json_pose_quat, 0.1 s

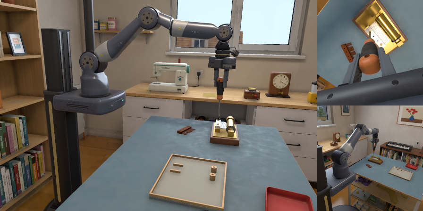R 695 38 239, 1 1 -100, 93 -36 0, 31. Base. Camera 779 -1085 422, -31 92 -26, 95 32 2
{"arm": {"position": [0.695, 0.038, 0.239], "rotation": [0.002, -0.824, -0.566, -0.006], "gripper": 0.031}, "base": [0.000, 0.000, 0.000]}

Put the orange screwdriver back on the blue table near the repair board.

{"arm": {"position": [0.693, 0.033, 0.253], "rotation": [0.001, -0.812, -0.584, 0.000], "gripper": 0.028}}
